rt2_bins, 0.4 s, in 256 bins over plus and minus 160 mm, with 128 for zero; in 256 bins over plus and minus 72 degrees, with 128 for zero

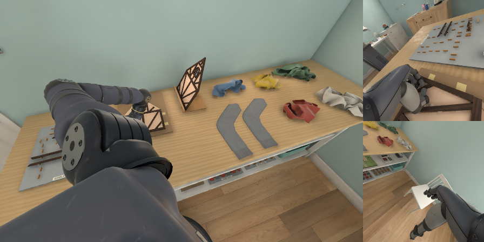R 324 -487 409, 0 0 -100, 100 0 0, 96, tips 15 -12 123, 21 106 124, 4 106 125, -13 107 122, -28 104 102. L 131 600 12, -15 17 -97, 87 49 -5, 0, tips 17 -35 106, 19 -55 108, 6 -43 69, -10 -41 61, -21 -40 55. Base. Head 55 50. Camera 94 63 654, 37 52 -77, 82 -58 0

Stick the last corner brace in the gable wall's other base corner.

0 128 128 128 128 128 128 0 128 128 128 128 128 128 128 128 128 128 128 128 128 128 128 128 128 128 128 128 128 238 128 131 128 127 123 128 128 128 128 128 128 128 128 128 128 128 128 128 128 128
